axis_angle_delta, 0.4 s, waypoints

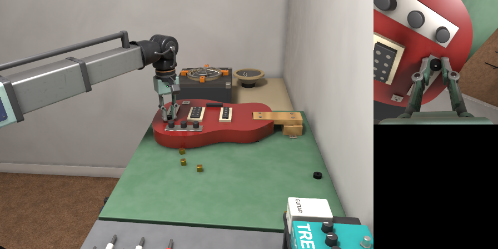R 661 -470 75, 0 0 -100, -53 85 0, 20. Base. Camera -322 -708 526, 88 16 -44, 16 -99 -5

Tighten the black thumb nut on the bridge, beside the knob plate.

position: 0.1 0.1 -0.2; rotation: 0.01 -0.01 -1.00 0.8; gripper: 3.0
base: 0.0 0.0 0.0
